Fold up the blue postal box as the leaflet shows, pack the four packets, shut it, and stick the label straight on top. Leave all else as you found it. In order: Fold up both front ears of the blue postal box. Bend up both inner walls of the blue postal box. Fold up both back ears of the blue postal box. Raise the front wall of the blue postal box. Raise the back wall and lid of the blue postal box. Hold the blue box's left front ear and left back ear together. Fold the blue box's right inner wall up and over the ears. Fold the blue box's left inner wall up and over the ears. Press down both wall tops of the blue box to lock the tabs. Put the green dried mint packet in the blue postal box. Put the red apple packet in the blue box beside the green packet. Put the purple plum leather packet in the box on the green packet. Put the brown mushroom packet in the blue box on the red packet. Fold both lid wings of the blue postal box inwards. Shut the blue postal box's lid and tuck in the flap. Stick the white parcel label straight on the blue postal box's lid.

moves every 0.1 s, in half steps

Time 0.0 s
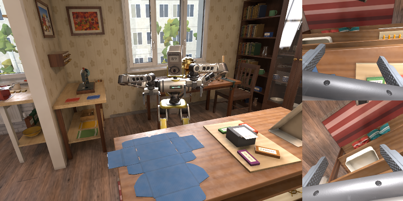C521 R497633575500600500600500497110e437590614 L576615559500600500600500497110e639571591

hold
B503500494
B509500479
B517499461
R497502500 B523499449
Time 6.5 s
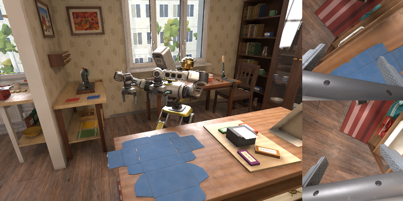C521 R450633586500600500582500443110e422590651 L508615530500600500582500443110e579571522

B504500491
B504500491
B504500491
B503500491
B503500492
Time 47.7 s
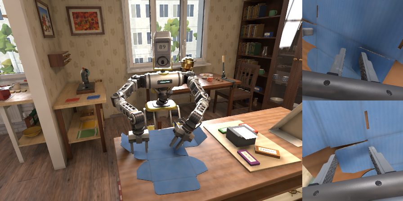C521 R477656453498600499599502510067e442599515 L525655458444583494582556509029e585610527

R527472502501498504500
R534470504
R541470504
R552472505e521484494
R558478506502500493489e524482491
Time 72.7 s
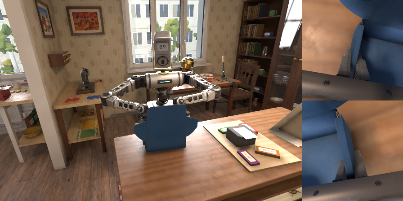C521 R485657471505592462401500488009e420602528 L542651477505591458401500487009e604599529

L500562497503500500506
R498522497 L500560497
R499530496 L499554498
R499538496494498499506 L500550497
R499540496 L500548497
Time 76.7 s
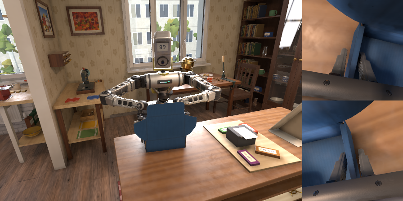C521 R484652470505591460401500487024e419599529 L542651477505591460401500487024e605599529

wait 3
L499504498
R501502502
hold
hold
R500498500501500502500 L500496503502500499500
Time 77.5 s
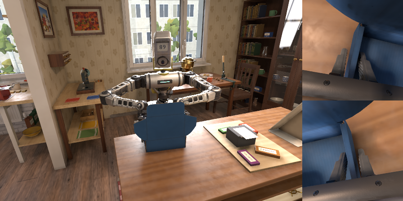C521 R485652470505591460401500487024e419599529 L542652476505591460401500487024e604599529

R499470506511502507500 L497470510512500496500
R500440513520502512500 L495442517522502493500
R500430523527502512500 L494430528529502495500
R499438531528502506476 L495438532527500499476
R497462522517500502500 L496462521517500502500
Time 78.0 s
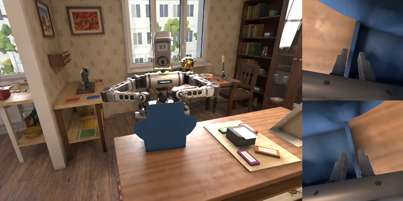C521 R485640474498596474401495488024e424592524 L541639481508596475401505488023e600592527

hold
hold
L500504500
R500512500 L501512502
R500524500 L500524500
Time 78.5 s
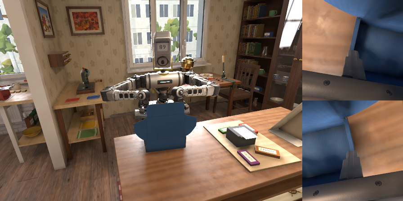C521 R484637476498598478401495487000e424592524 L540637483507598480401505489000e600591527

R500534500 L500534500
R500536500 L500536500
R500532500 L503532500502498499500
R497528500 L503526500
R497502500 L503500500
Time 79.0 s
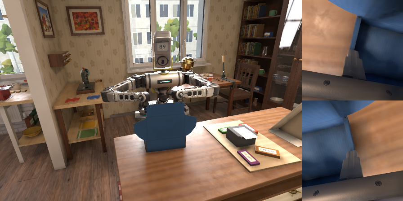C521 R485640476498597477401495488000e424593525 L540640483507597478401504488000e600593527

R493472501504506499540 L506472501503498500500
R475452507497534487540 L520456510497486505500
R453446514491564476535 L536454520490474510500e549480517
R441460513496580475500e449484542 L544466524487468513500
R444470506506584478500 L550470522490464513540
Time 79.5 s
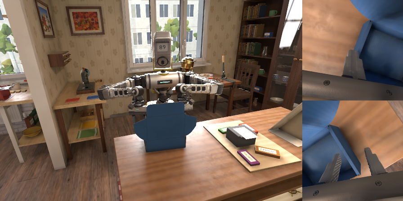C521 R476631478502597475404508527050e416590531 L547631486505597475404497472000e609590530

R449476500515584483500 L574482520497452510540
R452480497522582486500 L599494519508440507540
R455486495524582486500 L609504519512434506540e559500540
R457486493524584486500 L610504518512432506530e561498546
R455486495524584486500 L610504520512432506500
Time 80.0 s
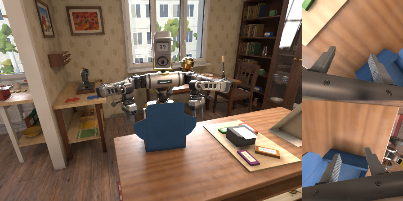C521 R463625477503600492452508588050e414588533 L572629491509598483433493426070e625590540

R461486495523576487500 L609504519511434507500
R476490496514548492500 L606502518509436508500
R492496499505518496500 L607502520507436509500
L607502520506436511500
L606502518504436512500
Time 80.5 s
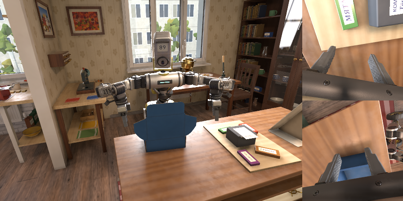C521 R457623476509600501488500599050e413588533 L601630497507600496487497401070e639592555

L605502517504436512500e536496558
L596502516503442510500e530490555
L560502511502464506500e516494530
L521500504
hold
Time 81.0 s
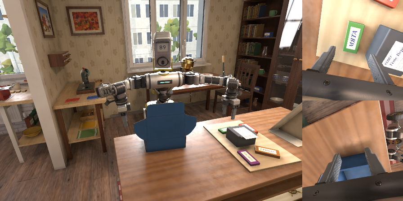C521 R457623476509600501488500599050e413588533 L620630500500600500528500404070e645591566

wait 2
L500500500500500500500
hold
L500498500
hold
R500500500
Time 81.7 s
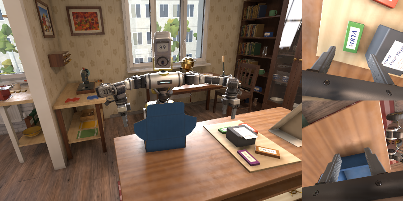C521 R457623476509600501488500599050e413588533 L620630500500600500527500404070e645591566

hold
hold
L504546499
L507594499
L507616502
L503604500
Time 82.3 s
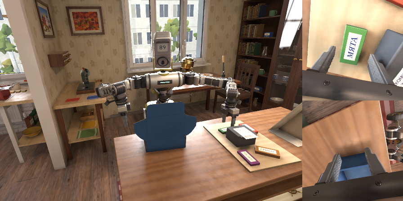C521 R457623476509600501488500599050e413588533 L621646500500600500527500404070e646596567

L500576500
R500500500 L500542500
L500516500
hold
L500500500
L500500500500500500460
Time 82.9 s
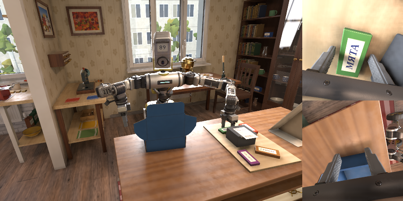C521 R457623476509600501488500599050e413588533 L621657500500600500527500404070e645599568

L500500500500500500460
L500500500500500500460
L500500500500500500490
L500494500500500500490
L500466500500500500490
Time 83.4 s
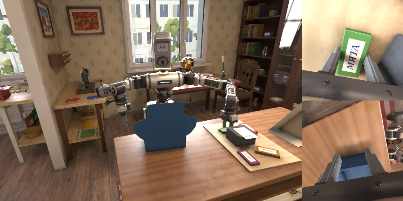C521 R457623476509600501488500599050e413588533 L621657500500600500527500404048e645599568

L500434500
L500416500
L500416500
L500416500e498472491
L500422500e498468491
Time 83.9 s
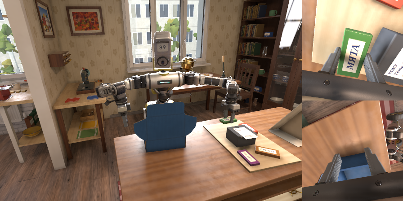C521 R457623476509600501488500599050e413588533 L621636500500600500527500404048e645593567

L500452500e499478496
L500486500e498494494
Le500500500
L500500500
L492498499500496500500
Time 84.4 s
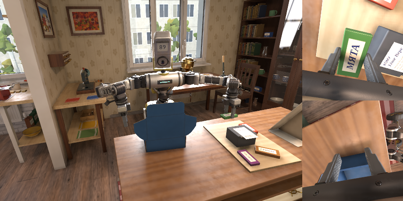C521 R457623476509600501488500599050e413588533 L621630500500600500527500404048e645591566

L449500490500482500500
L403500480500468500500
L380500477500460500500
L379500478500458500500
L379500478500458500500
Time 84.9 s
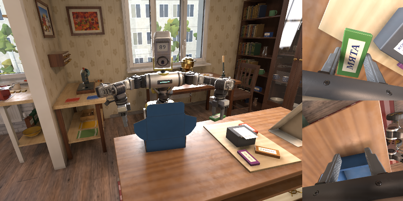C521 R457623476509600501488500599050e413588533 L597630495500600500553500415048e637592553

L379500475500458500500
L379500475500458500500e437482435
L379500478498458501500e432474439
L380498477498458501500e420484441
L379500475500458503500e413494444
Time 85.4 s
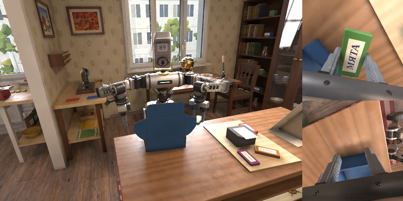C521 R457623476509600501488500599050e413588533 L568630490501600500579499438048e618589535

L377500477500458500500
L379500478500458500500
L380498477498458501500
L380498477498458501500
L379498475498460501500
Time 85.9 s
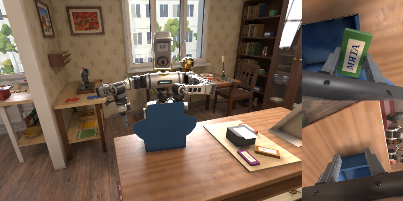C521 R457623476509600501488500599050e413588533 L536630484500600501596500473048e590588524

L379500475498460501500
L385506476497460500500
L394516479497464500500
L426546484498474501500e408506519
L459578489498484501500
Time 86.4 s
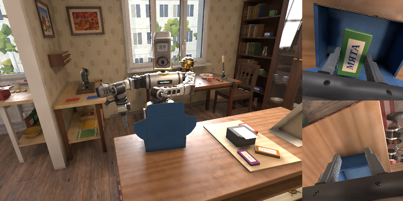C521 R457623476509600501488500599050e413588533 L505632478501600501600499508048e557586526

L484606492
L495612497
L502586499
L502550499
L502526499
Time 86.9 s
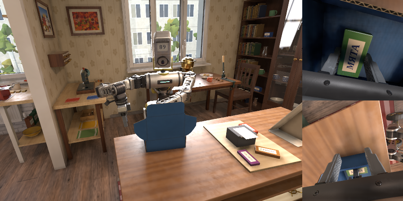C521 R457623476509600501488500599050e413588533 L502657477500600500599500512048e553598528

L500516500500500500516
hold
L500502500
hold
L500492500
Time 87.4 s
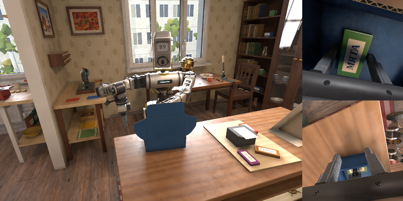C521 R457623476509600501488500599050e413588533 L502659477500600500599500512064e552599528

L500448500
L500402500
L504380499
L512388503
L541418506
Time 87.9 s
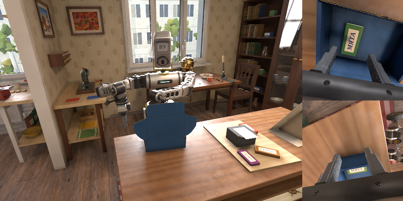C521 R457623476509600501488500599050e413588533 L504634477500600500599500512064e556588526

L573450512500498500526e595484479
L602478514e623500482
L616494518e631510492
L623504521
L626502521
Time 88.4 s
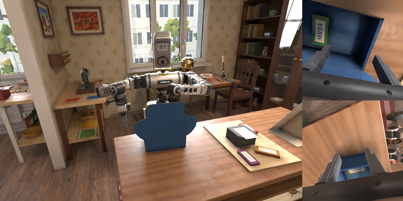C521 R457623476509600501488500599050e413588533 L532629482500600499599500513090e586588523

L626504521
L624504519502498499500
L624504519e605506543
L624502519e595502547
L624502519e592504555
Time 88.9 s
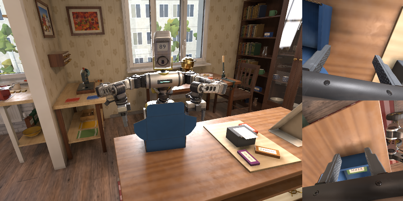C521 R457623476509600501488500599050e413587533 L565629487500600499599500514090e615591533

L623502521e584502559
L623502521503498500500
L622500519
L622500519
L622500519
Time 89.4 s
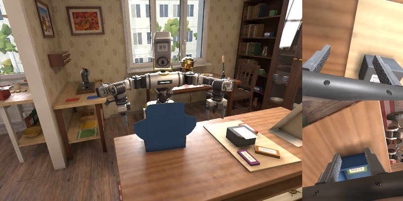C521 R457623476509600501488500599050e413588533 L595630492499600500599501515090e635592550

L623500518499498498500
L623502518e540492560
L622500519e532492554
L622500519502498499500e525494549
L622502519e521494542
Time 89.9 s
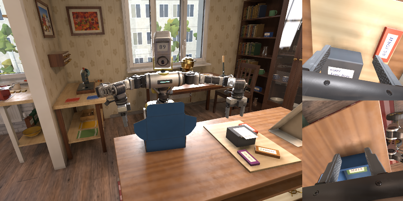C521 R457623476509600501488500599050e413588533 L631630497500600500599500516090e645591565

L623500518
L623500518
L613500518500498500500
L570500511
L525500503
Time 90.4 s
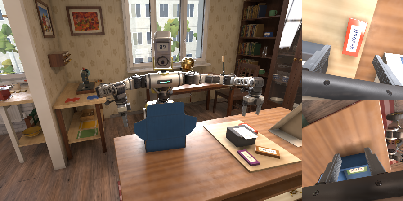C521 R457623476509600501488500599050e413588533 L657630502499600500598501517090e647590571

hold
hold
hold
hold
L500546503
L500592503
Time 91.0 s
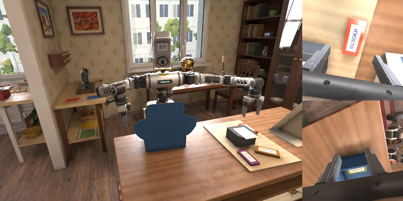C521 R457623476509600501488500599050e413588533 L657633501500600500599500517090e648591572

L502614503
L501604502
L500576500e498516501
L500544500e499506498
L500516500
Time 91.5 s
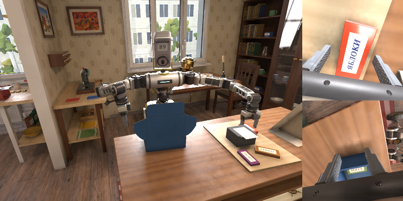C521 R457623476509600501488500599050e413588533 L657656502500600500599500517090e647597573

hold
hold
L500498500499500498460
L500500500499500498460
L500500500500500500460
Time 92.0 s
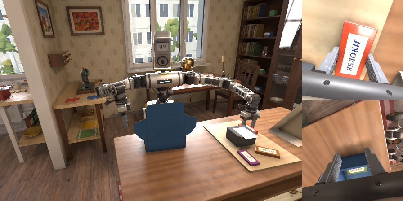C521 R457623476509600501488500599050e413588533 L657657502500600500599500517055e648597573

L500500500501500502460
L500494500500500500490
L500466500500500500490
L502434499500500500490
L500416500
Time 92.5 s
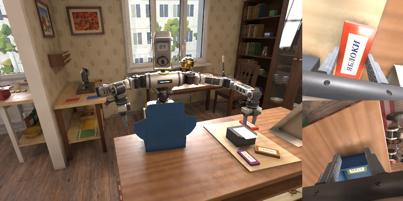C521 R457623476509600501488500599050e413587533 L657647502500600500599500517054e648595573

L500416500
L500416500
L500422500
L498452501
L500484500
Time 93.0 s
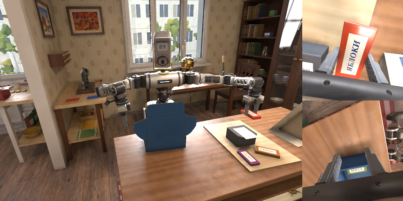C521 R457623476509600501488500599050e413587533 L657630502500600500599500517054e648590572

hold
hold
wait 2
L447500491
L397500482500502500500e496500488
L374498479e490498475
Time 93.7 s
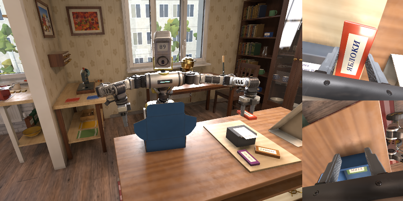C521 R458623476509600501488500599050e413588533 L650630501500600500599500517054e647590571

L376498481e486502466
L376500481e482502461
L376500481
L376498481500502500500
L376500481
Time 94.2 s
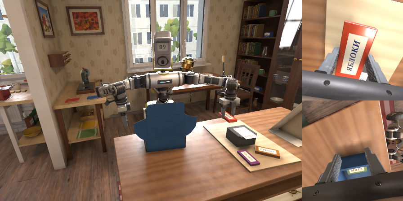C521 R457623476509600501488500599050e413588533 L617630495501600500599499516054e641591559

L377500479501502502500
L377500479
L377498479498502501500
L377498479e435498437
L377500479e429492439
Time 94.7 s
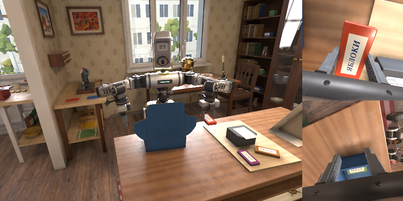C521 R457623476509600501488500599050e413588533 L580630489500600500599500514054e627592541

L377500479
L376500481500502500500
L376498481
L378498481
L378500481498502501500
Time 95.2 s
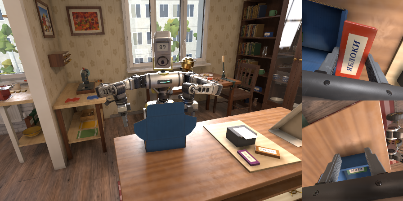C521 R457623476509600501488500599050e413588533 L547629484501600500599499514054e602590527

L383504480e395488473
L392514483e400490482
L422544488
L455580492
L483608495
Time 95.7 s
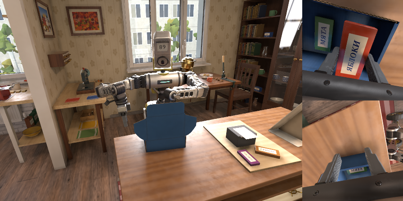C521 R457623476509600501488500599050e413588533 L523639480501600500599499513054e580593523

L496614498
L500586500
L500550500
L500524500
L501516502500500500516
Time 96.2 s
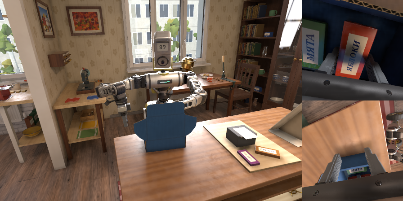C521 R457623476509600501488500599050e413588533 L522658480500600500599500513054e579603524

hold
hold
L500500500
L500492500
L500448500e502468493
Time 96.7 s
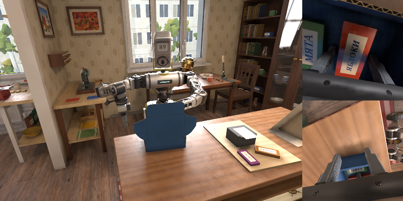C521 R457623476509600501488500599050e413588533 L522658480500600500599500513070e579603525

L502400499e505444491
L504380499e508438494
L512388503e509444495
L543418512501494502500e540464499
L576450522501488502520e576484506
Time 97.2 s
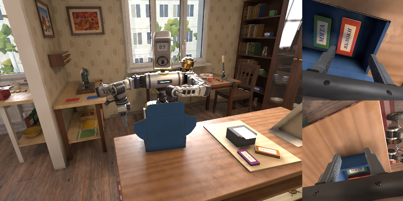C521 R457623476509600501488500599050e413588533 L526632481500600499599500514070e584590523

L602480529502484499500e600504518
L614494532502484499500e611500528
L621502535500482500500e618490540
L624502535500482500500e612492549
L622502536502482499500e604500558
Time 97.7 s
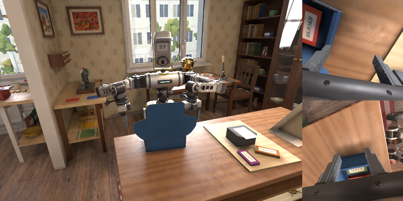C521 R457623476509600501488500599050e413588533 L556629489500600499596500529090e613588532

L621504535503482500500e592508562
L621502535503482500500e588504570
L623502533502482499500
L621502535502482499500
L621500535500482500500
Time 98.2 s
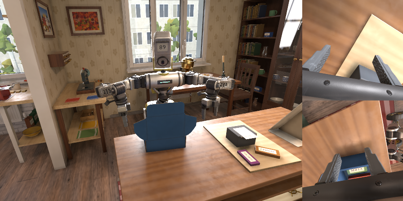C521 R457623476509600501488500599050e413588533 L592630500500600500589500546090e636590551

L622502536500482500500
L621500535502482499500
L620500533502482499500
L620500533502482499500
L621500535500482500500
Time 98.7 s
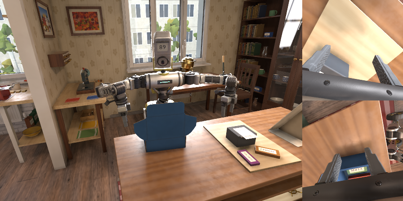C521 R457623476509600501488500599050e413588533 L625630509500600500580500560090e648590573

L621500535500482500500e522488567
L621502535500482500500
R500500500 L620500533499482498500
L621500535500482497500
L614500532502482499500
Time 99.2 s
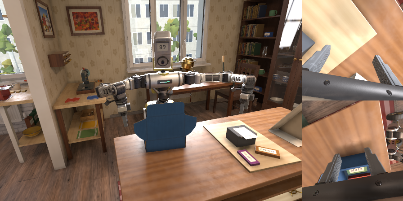C521 R457623476509600501488500599050e413588533 L657630518500600500568500573090e652588588

L572500520
L525500506499496498500
hold
hold
hold
hold
